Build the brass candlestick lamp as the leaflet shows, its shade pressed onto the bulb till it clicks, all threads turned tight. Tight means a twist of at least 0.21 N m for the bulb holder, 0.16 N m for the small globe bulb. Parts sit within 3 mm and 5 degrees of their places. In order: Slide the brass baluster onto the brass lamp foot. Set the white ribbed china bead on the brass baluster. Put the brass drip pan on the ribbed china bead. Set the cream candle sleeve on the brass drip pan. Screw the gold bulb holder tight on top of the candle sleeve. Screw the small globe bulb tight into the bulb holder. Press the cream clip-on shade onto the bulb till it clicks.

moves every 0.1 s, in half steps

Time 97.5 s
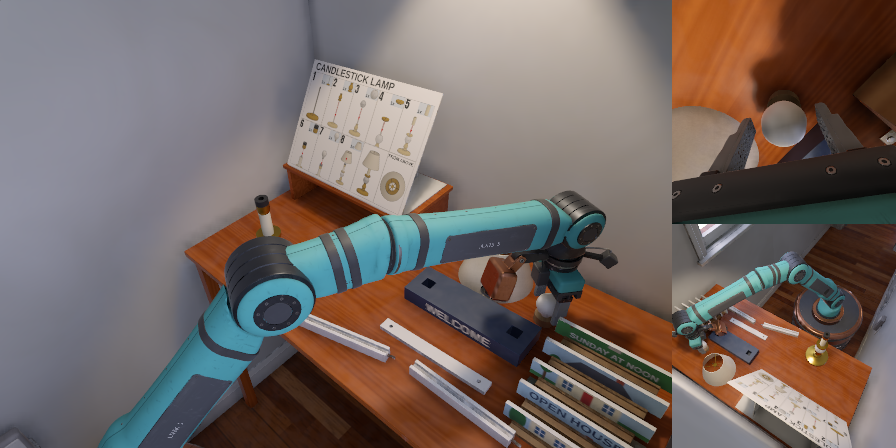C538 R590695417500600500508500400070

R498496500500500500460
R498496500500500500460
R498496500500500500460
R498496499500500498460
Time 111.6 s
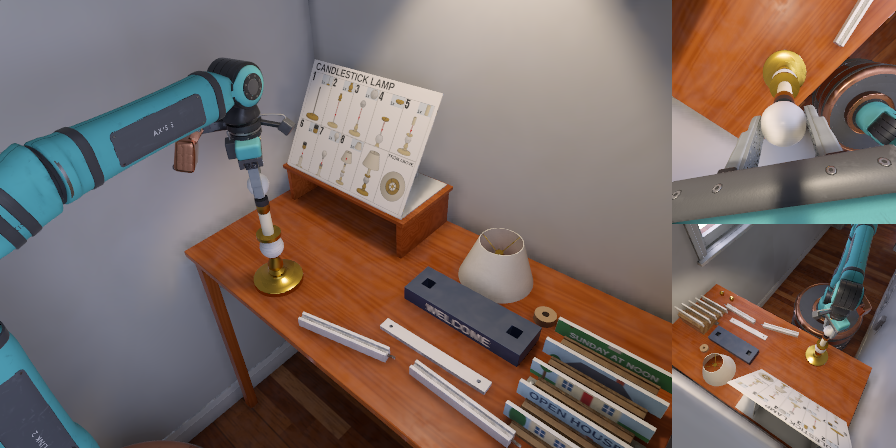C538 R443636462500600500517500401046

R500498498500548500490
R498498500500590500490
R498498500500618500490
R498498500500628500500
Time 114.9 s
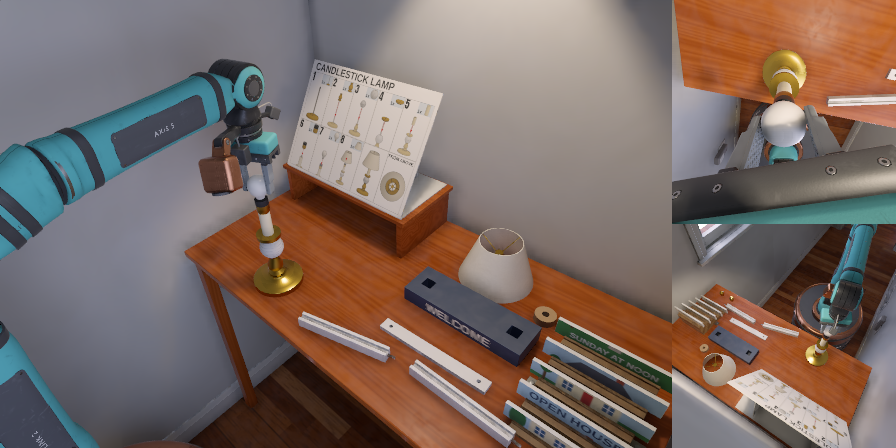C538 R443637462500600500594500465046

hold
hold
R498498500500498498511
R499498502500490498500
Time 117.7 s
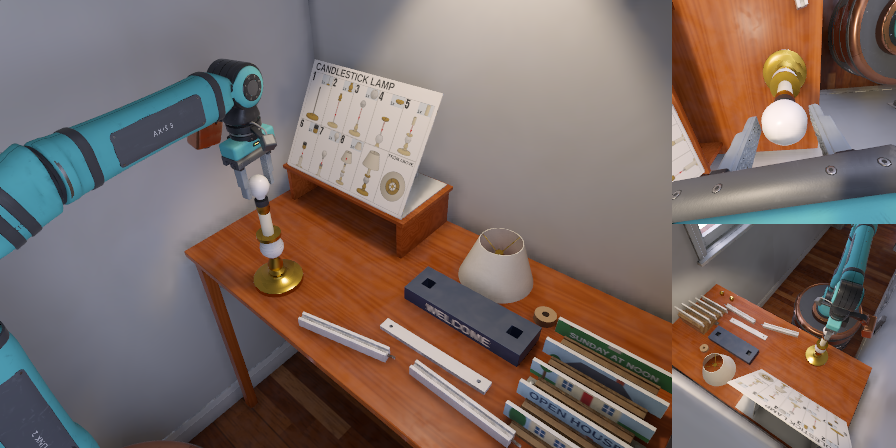C538 R443637462501600500448501415057

R500498498500376500500
R500498498498380500500
R498498499498412500500
R498498499498448500460
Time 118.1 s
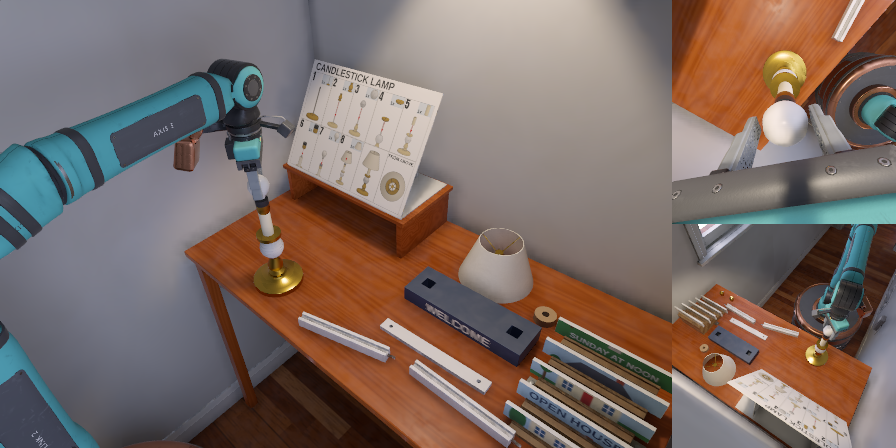C538 R443637462501600500512500401057

R498498499500480500460
R500498498500504500460
R500500498500548500490
R500500500500590500490
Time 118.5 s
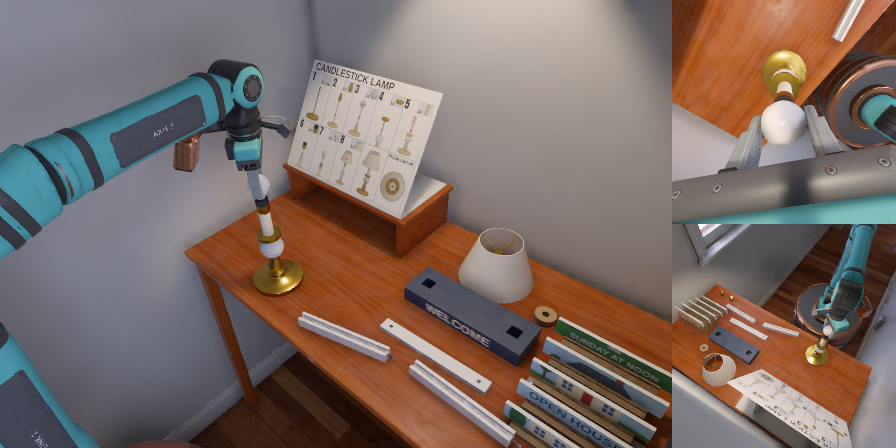C538 R443637462500600500501500400046

R500502500500618500490
R498502500500626500500
R498502500500628500500
R498502500500628500500
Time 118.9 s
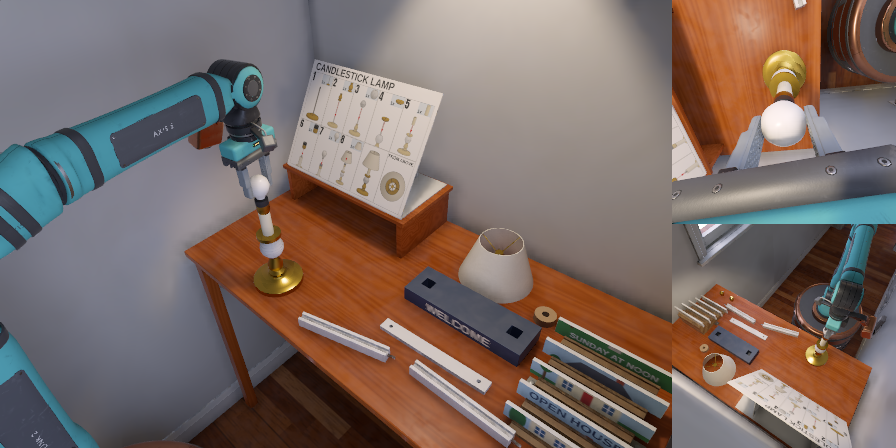C538 R443637462501600500430500428046

R498502500500628500500
R498502499500626500500
R498502499502626500500
R498502499502628500500
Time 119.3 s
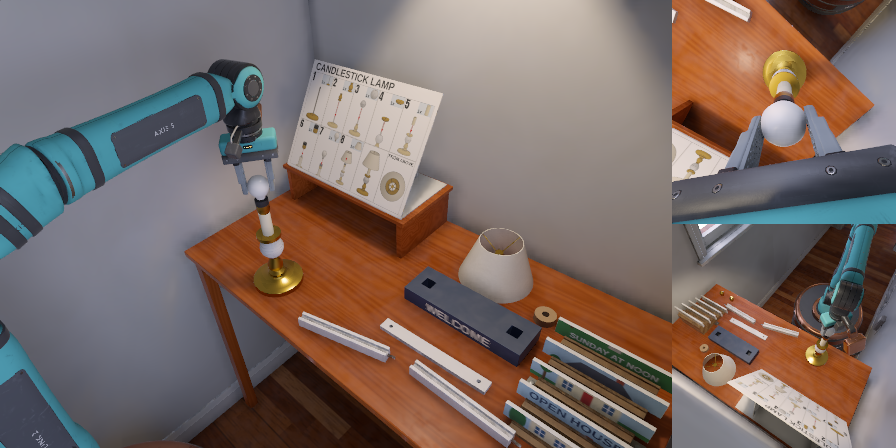C538 R443637462501600500400501499046

R498502499502628500500
R498502499502628500500
R498502499502628500500
R496502499500628500500
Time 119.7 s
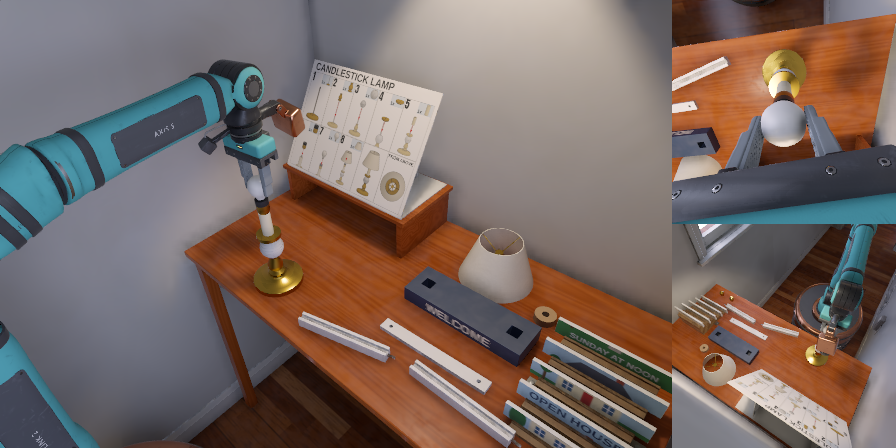C538 R443637462501600500430501571046

R496502501500628500500
R496502501500626500500
R496504501502628500500
R496504501502628500500
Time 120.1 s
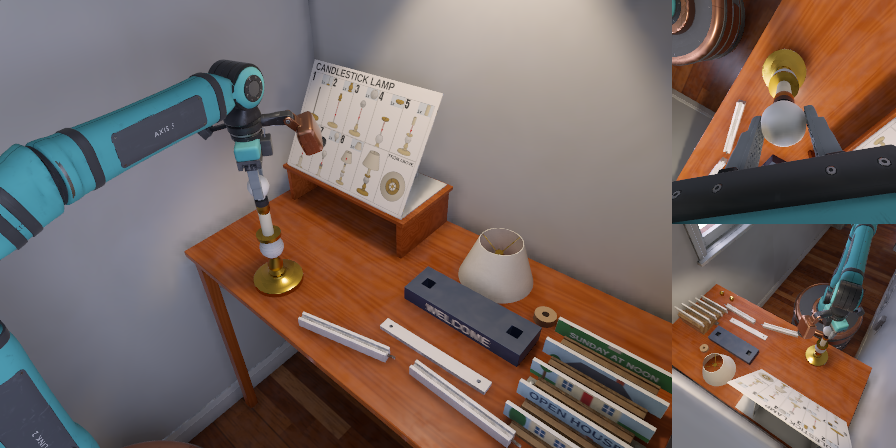C538 R443637462501600500502500600046

R496504501502628500500
R496504501502624500500
R496504501502612500500
R496504501502596500500
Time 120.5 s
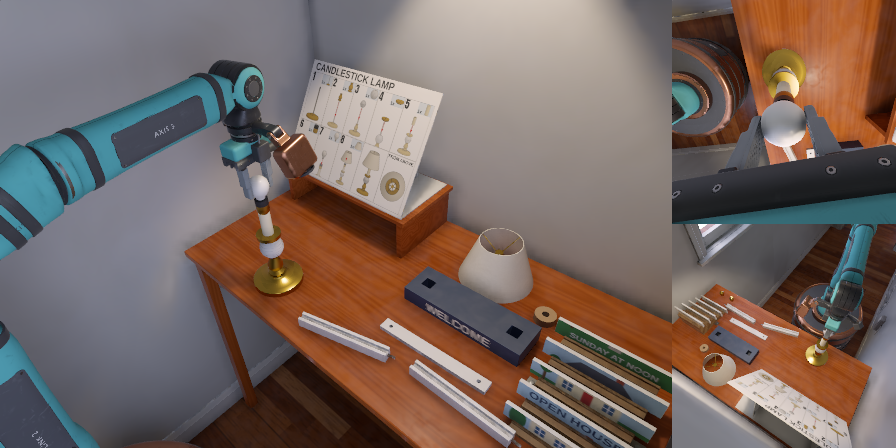C538 R443637461500600499569500572046

R497504503502578500500
R497504503502564500500
R497504503502552500500
R498504500502540500500
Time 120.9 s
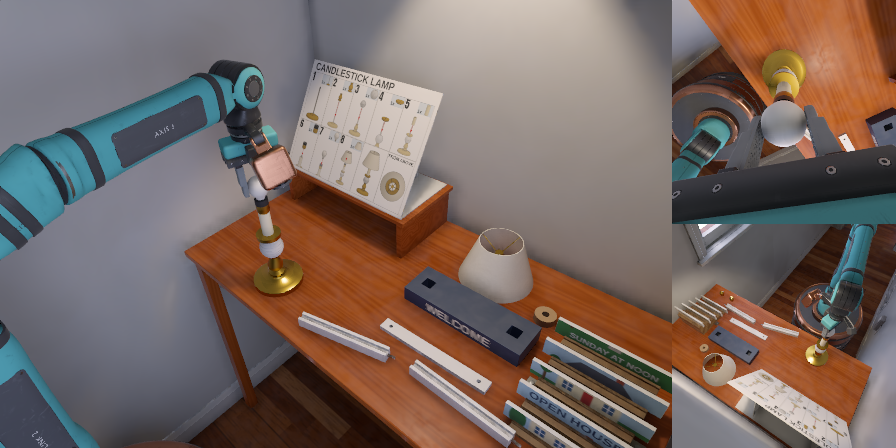C538 R443637462500600499591500541046

R498504500502526500500
hold
hold
R497502503
hold
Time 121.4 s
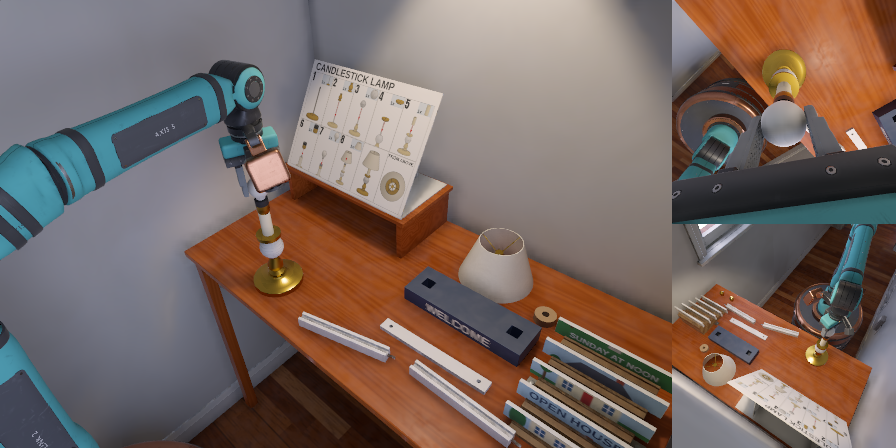C538 R443637461500600500594500534046

R498498499500500500500
hold
hold
hold
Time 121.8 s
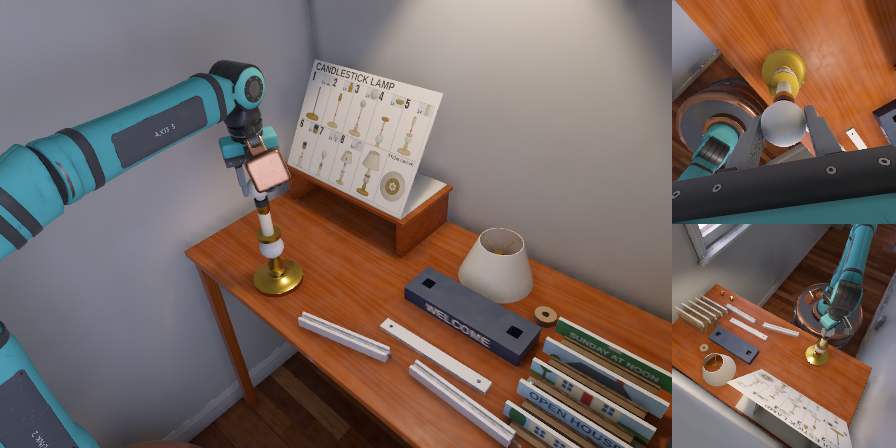C538 R443637461500600499594500534046

R498498499
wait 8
R500498498500500500518
hold
hold
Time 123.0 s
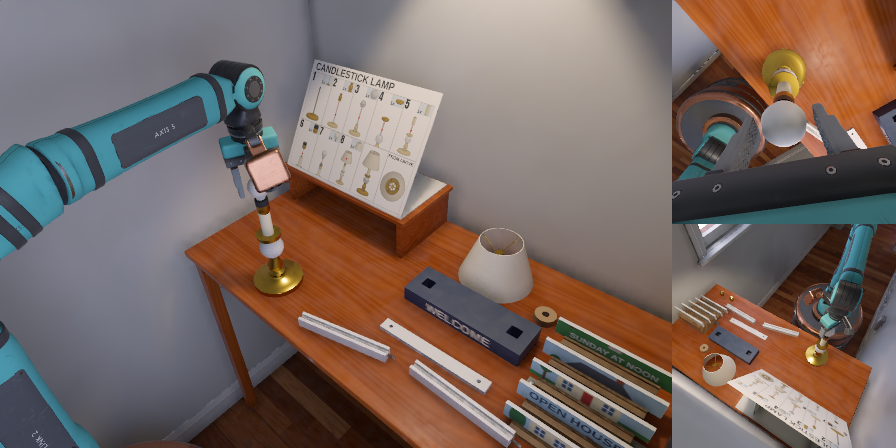C538 R443637461500600499594500534064

hold
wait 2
R498476500502502500504
R500452502502502500515
R520428491
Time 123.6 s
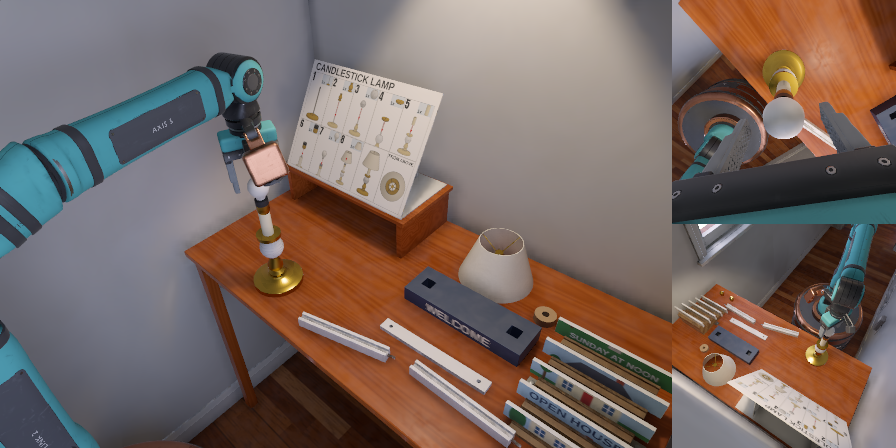C538 R443632462500600500594500534079

R550424477500502500507
R585448460
R611482448500502500506
R623514440
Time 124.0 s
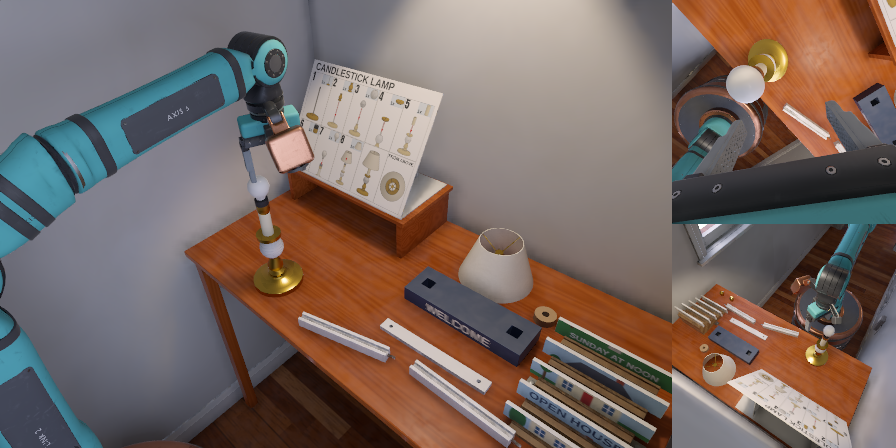C538 R459625455500600500594500533092

R627528439500502498506
R626536442
R627540446500502498504
R628542449
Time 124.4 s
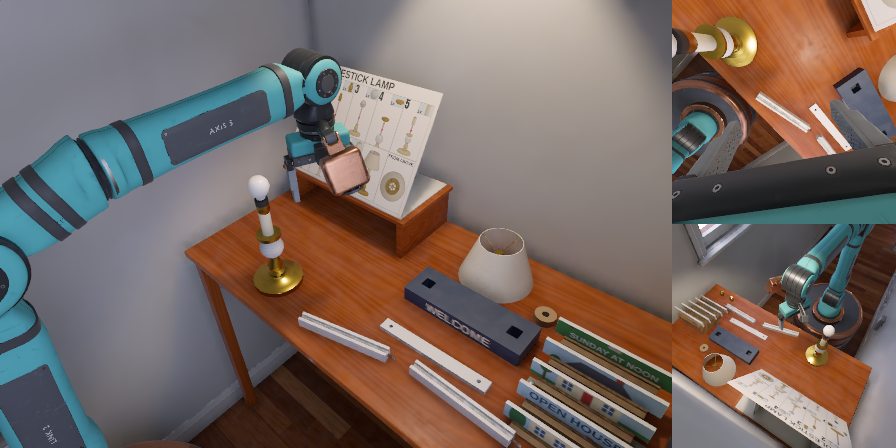C538 R482631444500600500595500532102

R629544457500502498504
R632544467
R632546477
R635546487
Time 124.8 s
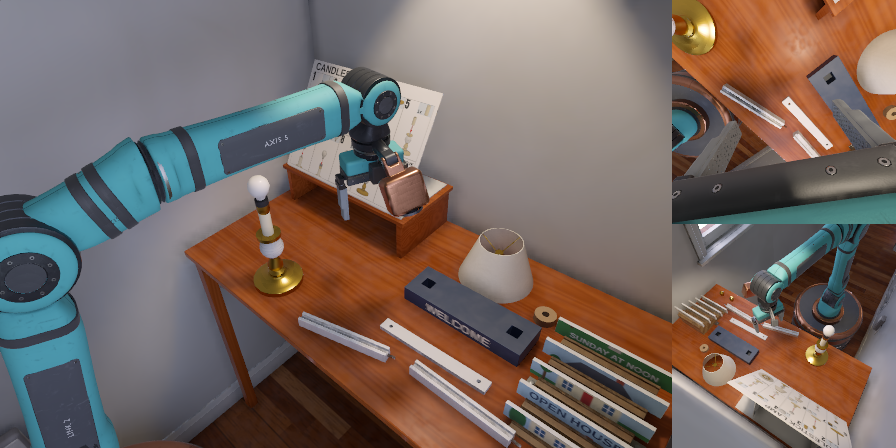C538 R506640438500600500595500531106

R635546497500502498504
R633544506
R632544516
R630544525
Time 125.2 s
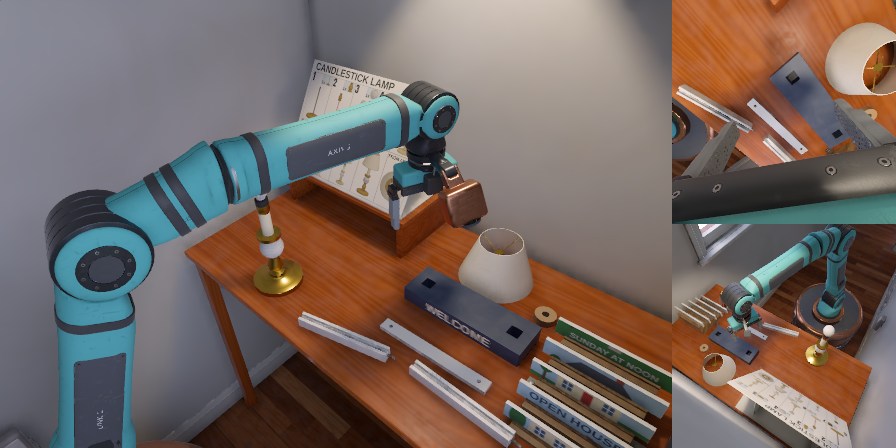C538 R530648440500600500595500531110

R630544531500502498500
R624542535
R618542536
R612540534
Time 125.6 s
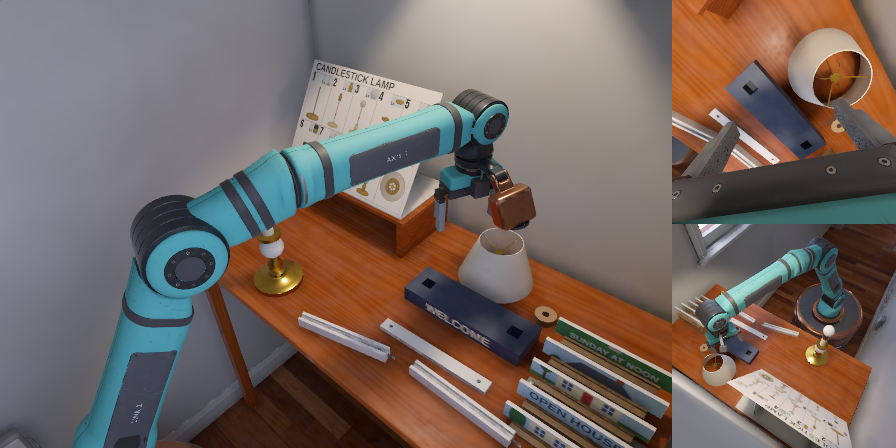C538 R553656446500600500595500530110

R605542531
R594544530500502500500
R581546527
R558548518
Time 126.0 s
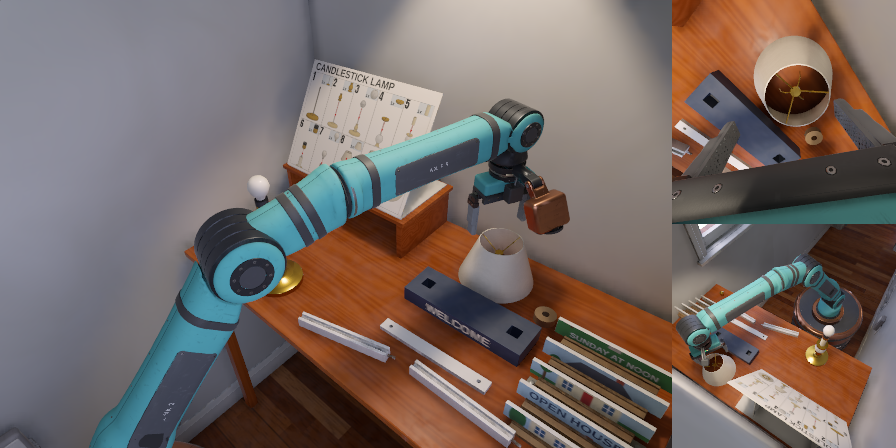C538 R571665451499600500596501529110

R533544510
R512528505
hold
R498500500
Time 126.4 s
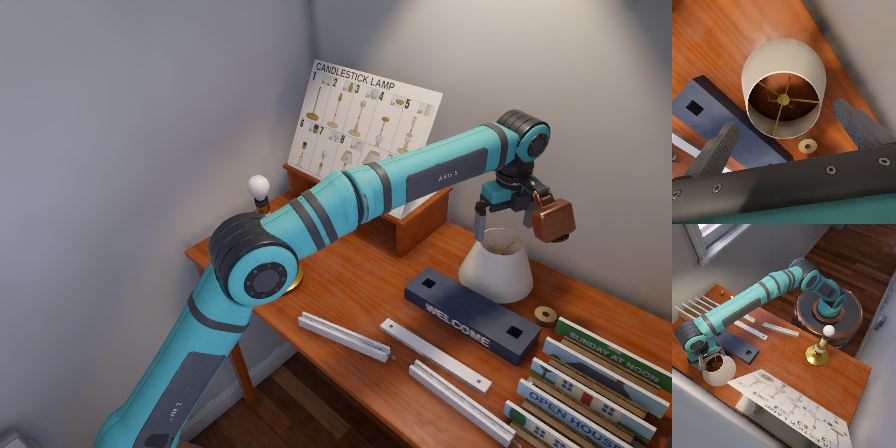C538 R574670452500600500596500529110

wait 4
R496496501
R494496501
hold
hold
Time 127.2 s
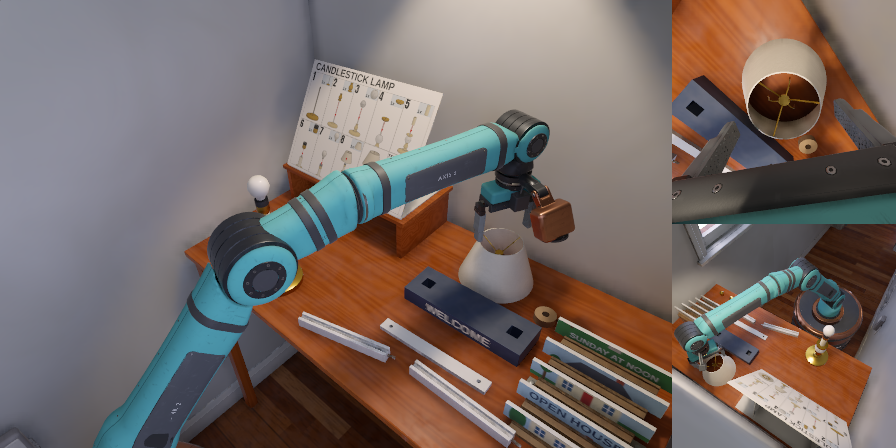C538 R574670452500600500596500529110

hold
R498514499
R498530499
R498540499
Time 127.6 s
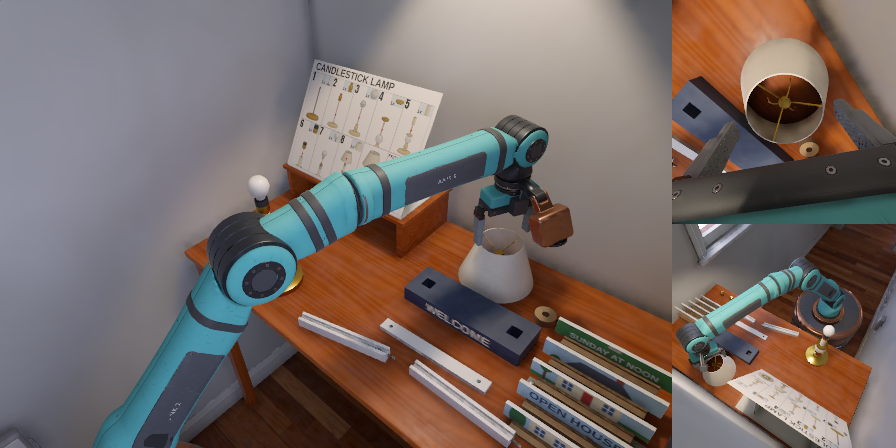C538 R574674452500600500596500529110

R498536500
R498522499
hold
hold
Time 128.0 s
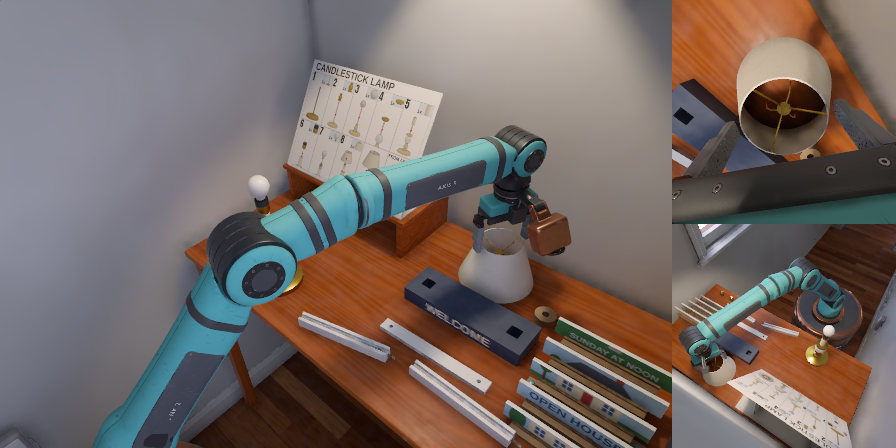C538 R574678452500600500596500529110

R498498500500500498460
R498498500500500498460
R498498500500500500460
R498496499500500500490
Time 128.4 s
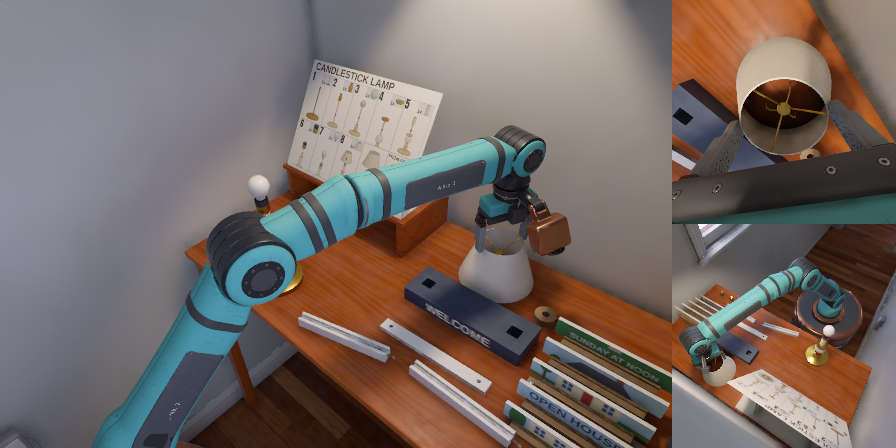C538 R574678452500600500596500529100

R498496499500500500490
R496496499500500500490
hold
hold
R498496500
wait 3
R498470499
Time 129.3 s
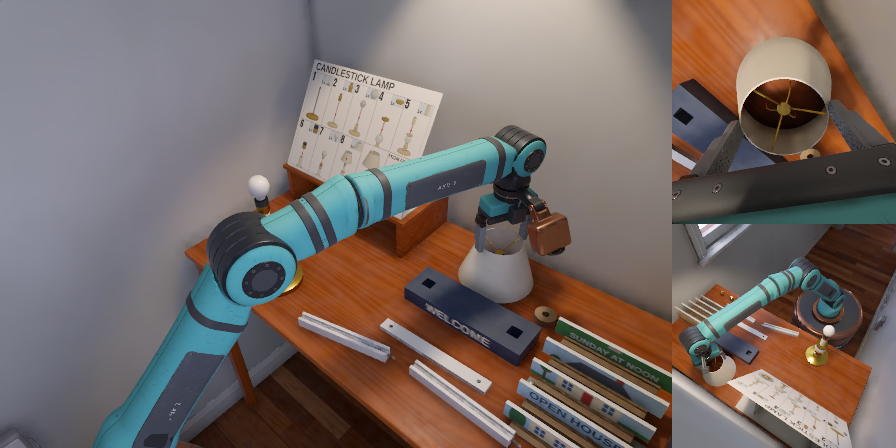C538 R574678452500600500596500529100

R496440499
R491402498
R487378499
R481360499
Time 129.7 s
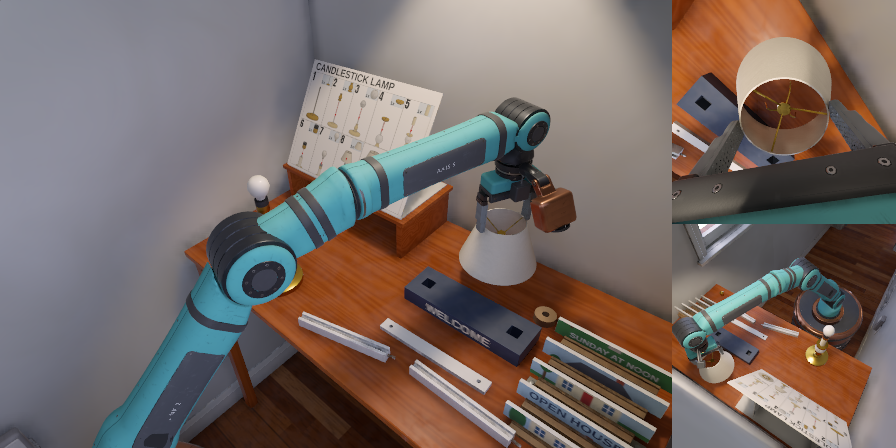C538 R573660452500600500596500529100

R472356497
R459356494
R445360493500502500500
R430368491
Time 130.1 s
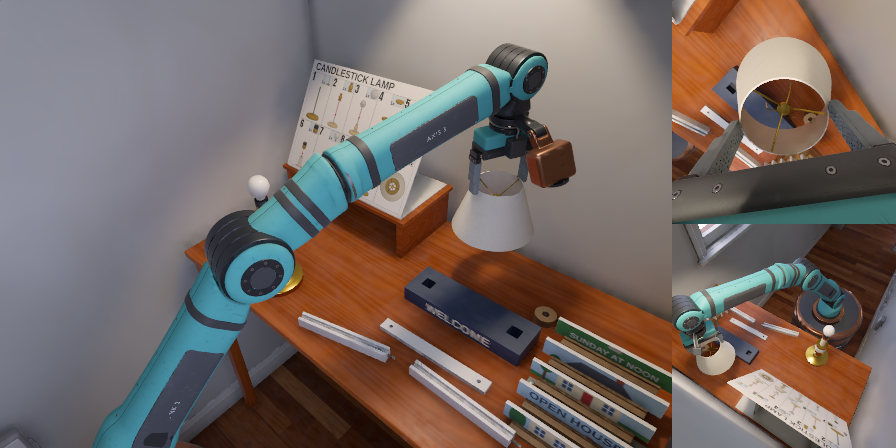C538 R565635451500600500596500529100

R417378488
R402392486
R387404485
R372422485500502500500
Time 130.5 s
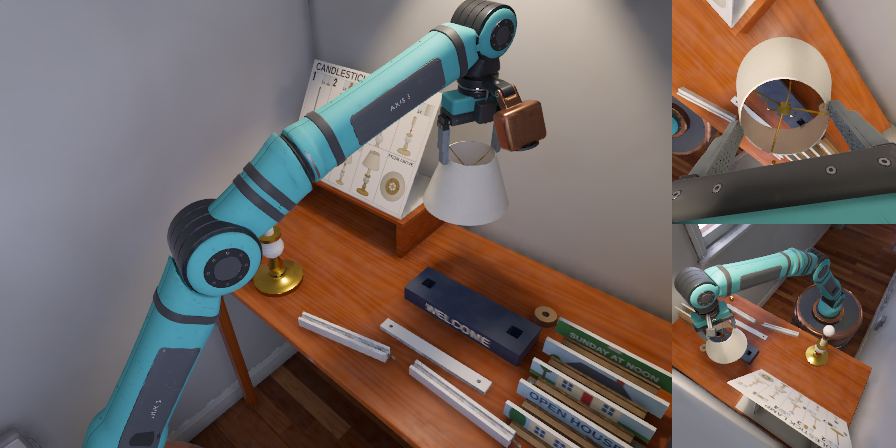C538 R547616449500600500596500528100

R364438483
R359454480
R357462482500502500500
R356466485
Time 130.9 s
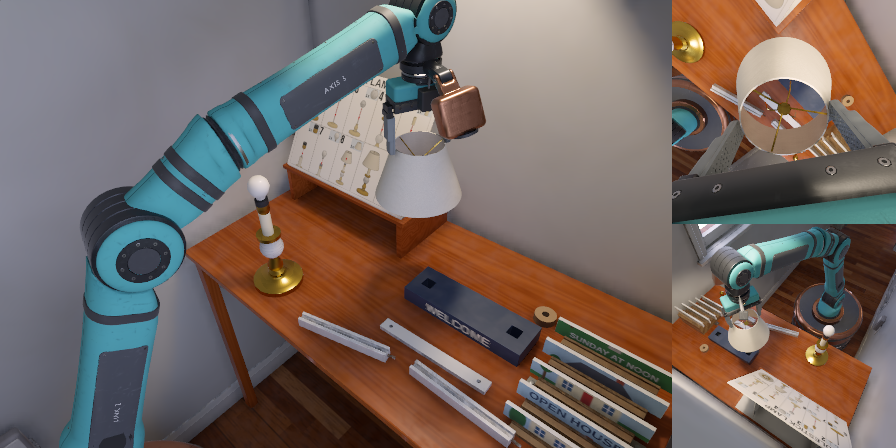C538 R525609446501600500596500527100

R355466489
R354466493500502500500
R354466500
R355464505
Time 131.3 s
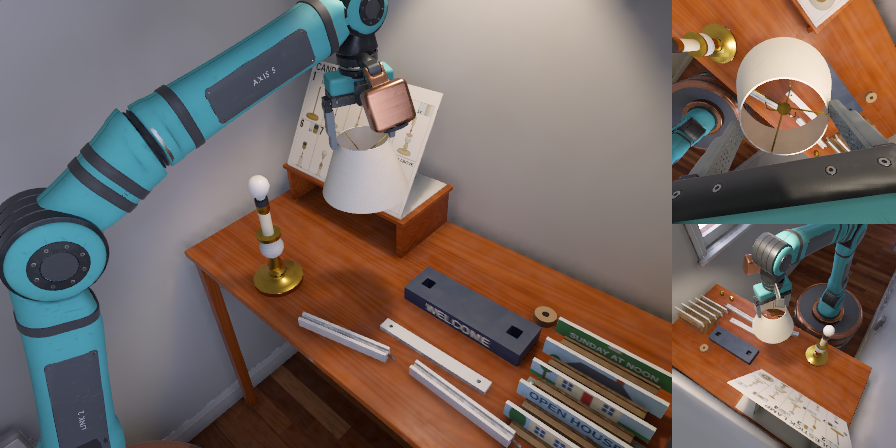C538 R496603445501600500597499526100

R356460511500502502500
R359458521
R361456531500502502500
R366458540500502500500
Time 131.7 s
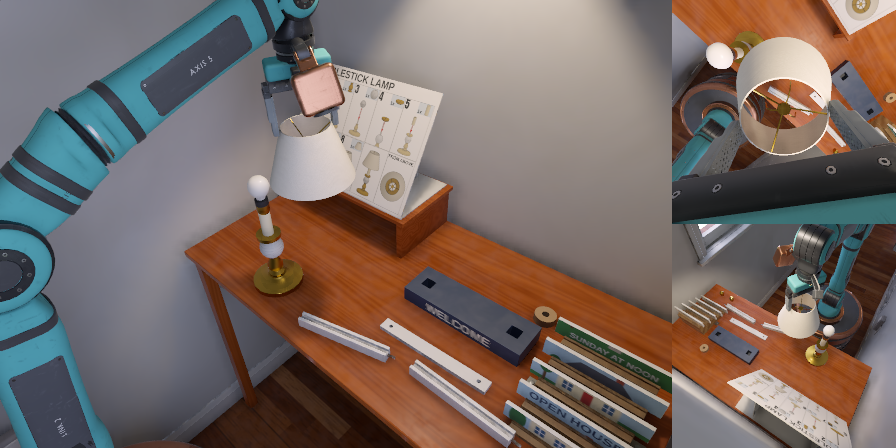C538 R471596450501600500597499524100

R370460547
R378472549502502501500
R390488546502502501500
R410512537
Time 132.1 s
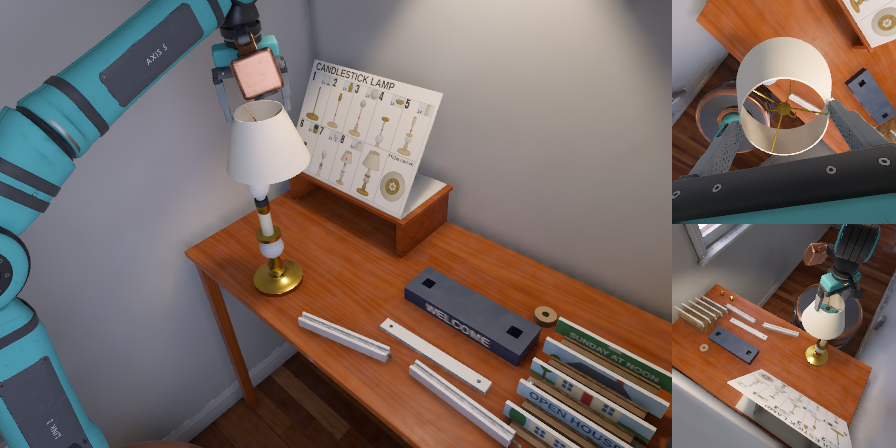C538 R449592458501600500597499523100

R433532527500502502500
R461546518
R482546509
R494530501
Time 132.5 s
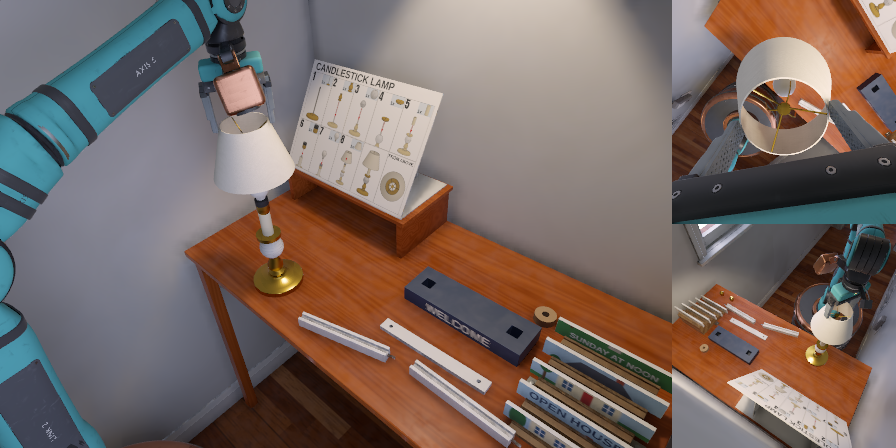C538 R442600462500600500598500522100

R498512499
hold
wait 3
R501498498
R501498496
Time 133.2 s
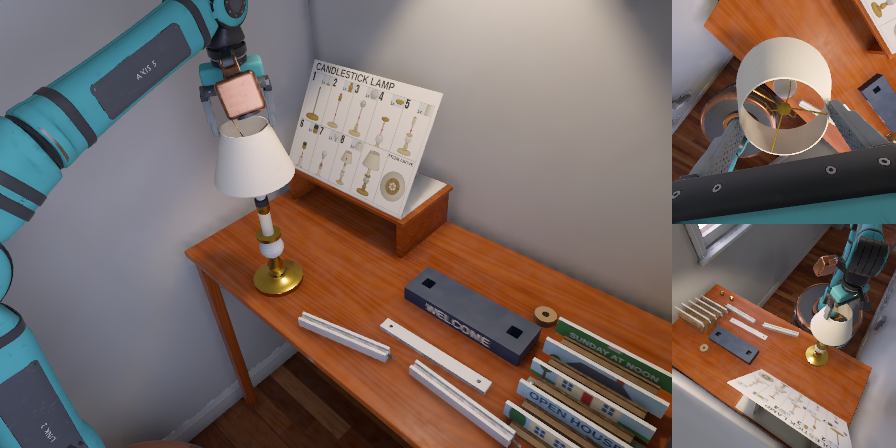C538 R443601462500600500598500522100

hold
hold
R500498498
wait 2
R500518498
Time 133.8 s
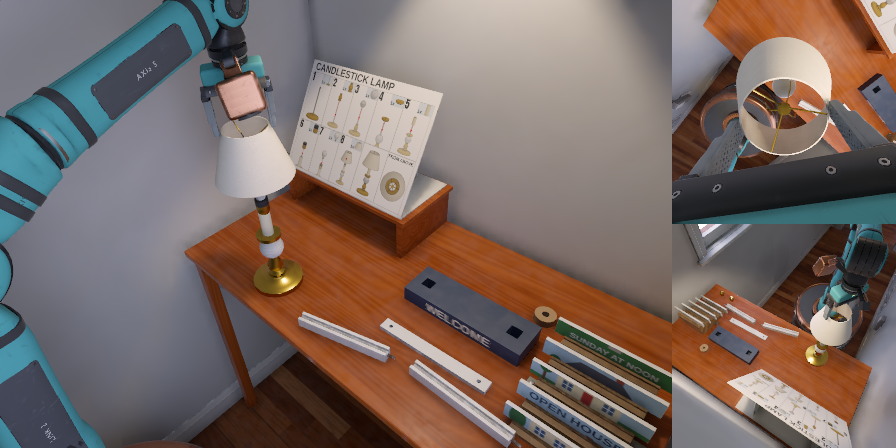C538 R443601462500600500598500522100

R500540498
R500564498
R500572498
R500572498
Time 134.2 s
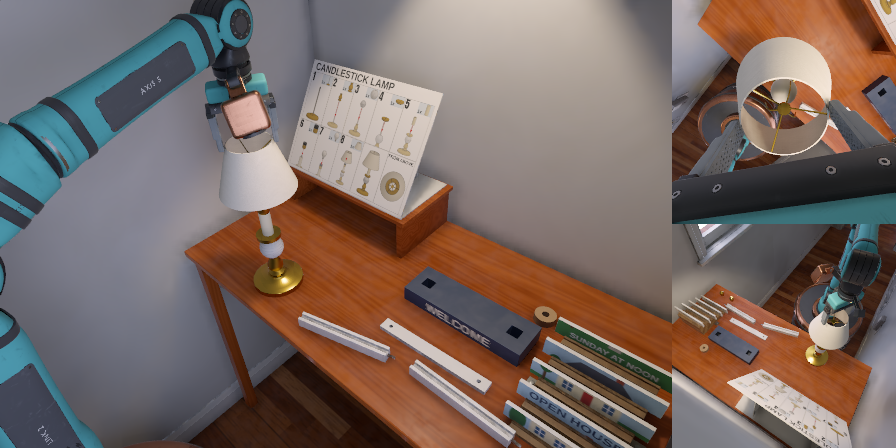C538 R443611462500600500598500522100

R500564498
R500548498
R500536498
R498526499
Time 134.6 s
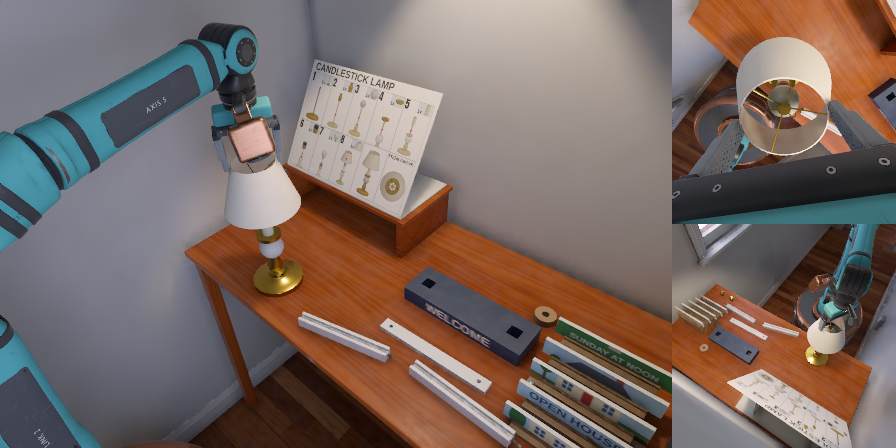C538 R443622462500600500598500522100

R500522498
R500522498
hold
hold
R500508498
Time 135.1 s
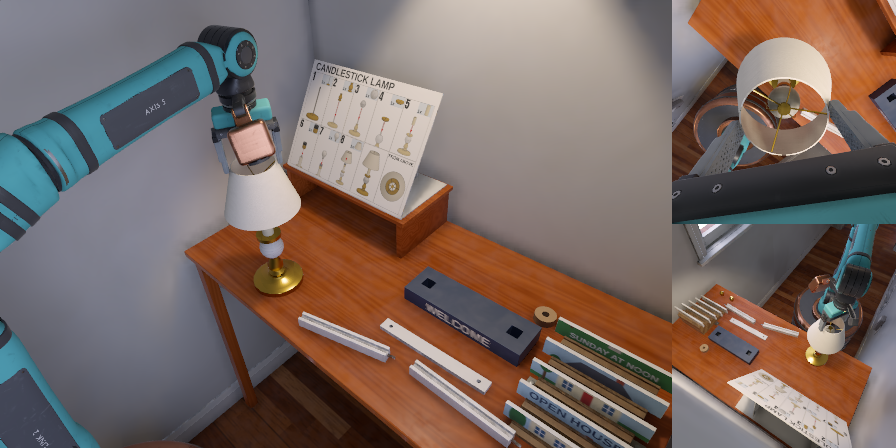C538 R443622462500600501598500522099

R500498498
R500496498
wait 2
R500494498
R500492498
hold
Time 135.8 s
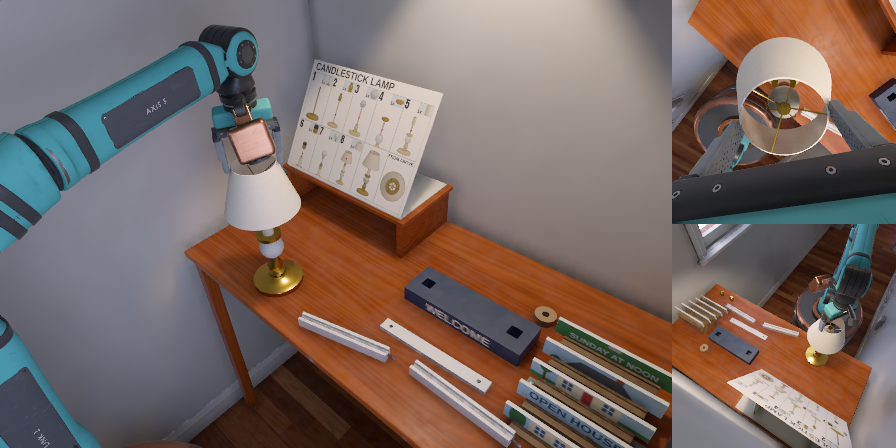C538 R443622462500600500598500522100

hold
R500498498
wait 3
R500498498500500500510
R500498498500500500509
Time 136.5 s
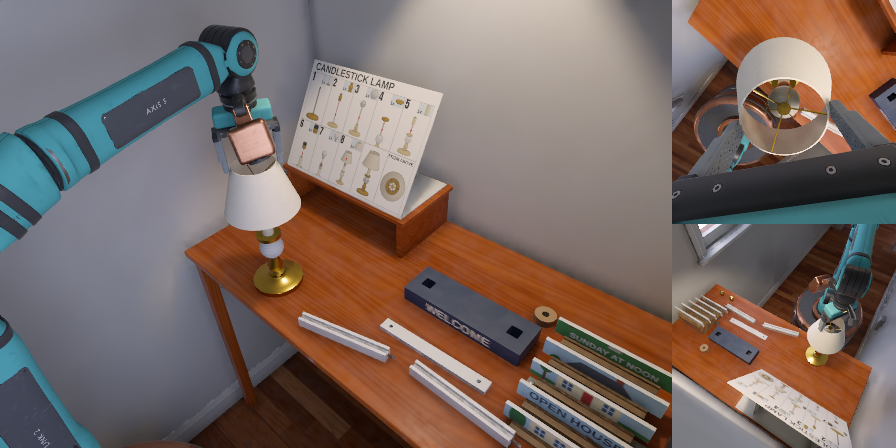C538 R443622462500600500598500522109

hold
hold
R498488499
R498466499
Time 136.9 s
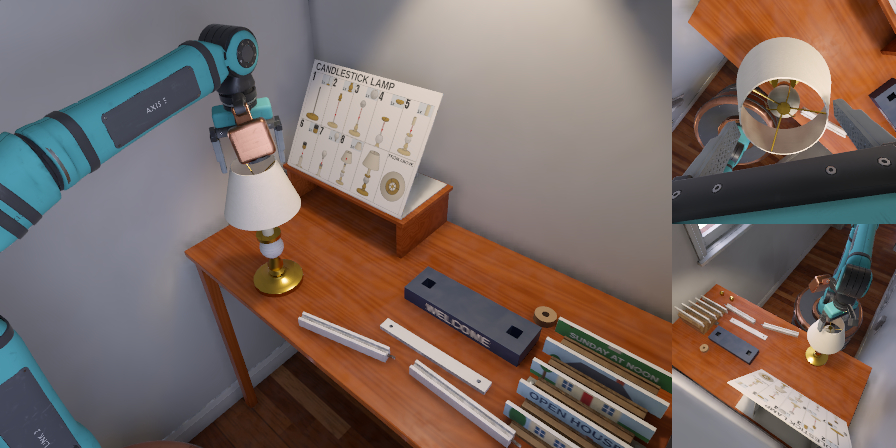C538 R443621462500600500598500522109

R496440493
R489418482
R477412465
R461424442
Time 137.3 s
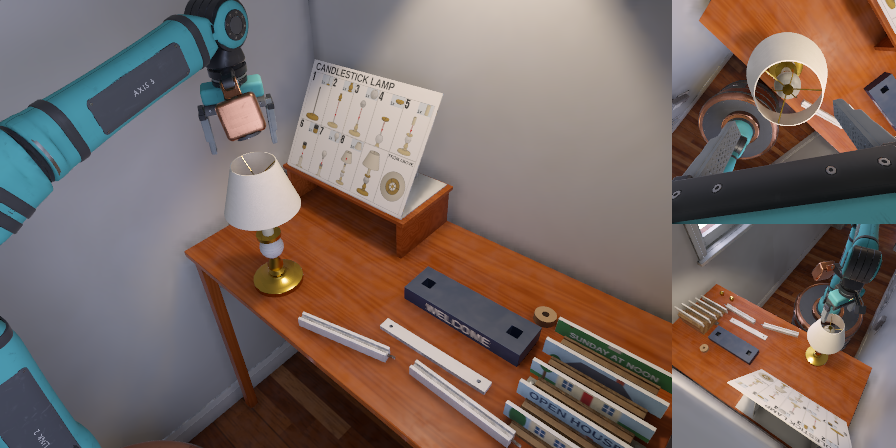C538 R440607458500600500598500522109

R453446429
R457466435
R469480452
hold
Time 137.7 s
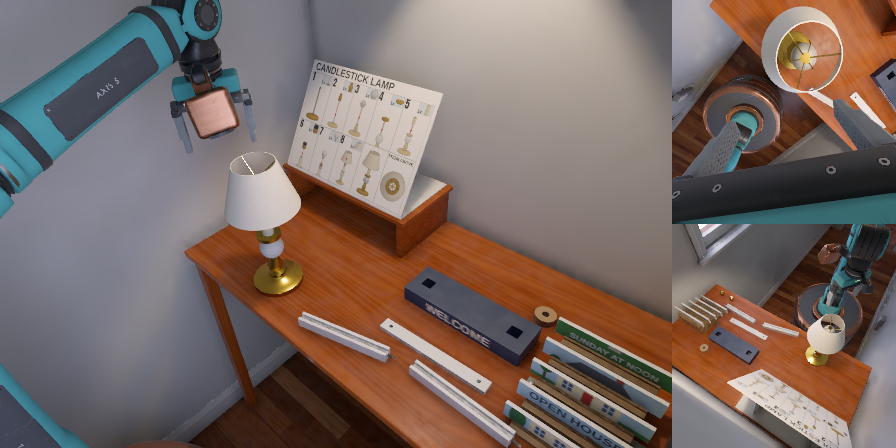C538 R433601447500600500598500522109

hold
hold
hold
hold
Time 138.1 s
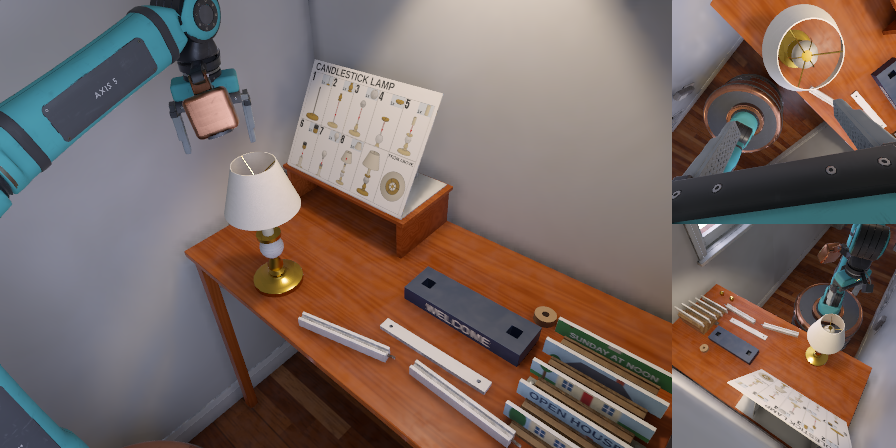C538 R433601447500600500598500522109

hold
hold
hold
hold
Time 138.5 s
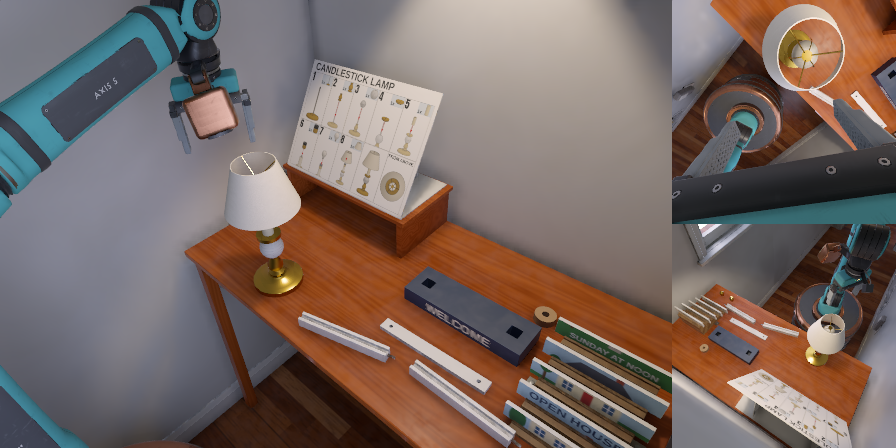C538 R433601447500600500598500522109

hold
hold
hold
hold
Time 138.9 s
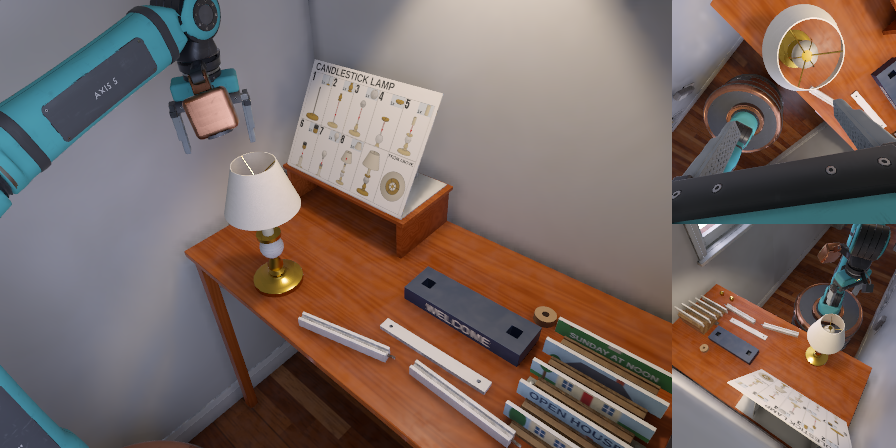C538 R433601447500600500598500522109

done
